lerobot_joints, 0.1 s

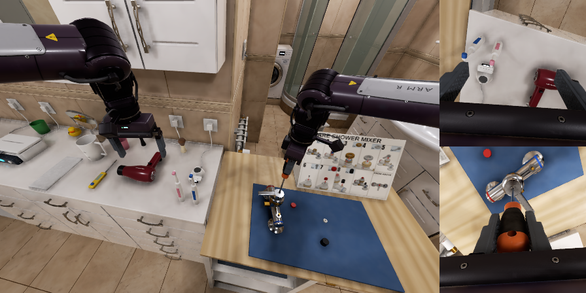R joints 124 41 -124 97 -77 23 84, 511 -243 307, 0 -1 -100, -83 55 -1, 31. L joints 144 35 -133 101 -76 39 144, 485 225 401, 0 0 -100, 0 100 0, 110. Torso joints 833. Base. Camera 140 0 732, 75 0 -66, 0 -100 0
{"right_j1.pos": 123.9, "right_j2.pos": 40.9, "right_j3.pos": -123.9, "right_j4.pos": 96.7, "right_j5.pos": -77.3, "right_j6.pos": 22.8, "right_j7.pos": 84.2, "right_grip.pos": 29, "left_j1.pos": 143.5, "left_j2.pos": 35.3, "left_j3.pos": -132.9, "left_j4.pos": 100.6, "left_j5.pos": -76.2, "left_j6.pos": 39.2, "left_j7.pos": 143.8, "left_grip.pos": 100, "t1.pos": 833.0, "forward.pos": 0.0, "left.pos": 0.0, "turn_left.pos": 0.0}

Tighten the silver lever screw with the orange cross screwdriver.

{"right_j1.pos": 123.9, "right_j2.pos": 41.2, "right_j3.pos": -124.4, "right_j4.pos": 95.9, "right_j5.pos": -76.5, "right_j6.pos": 23.6, "right_j7.pos": 109.8, "right_grip.pos": 20, "left_j1.pos": 143.6, "left_j2.pos": 35.1, "left_j3.pos": -132.9, "left_j4.pos": 100.3, "left_j5.pos": -76.3, "left_j6.pos": 39.4, "left_j7.pos": 143.6, "left_grip.pos": 100, "t1.pos": 831.4, "forward.pos": -0.1, "left.pos": -0.2, "turn_left.pos": 0.0}
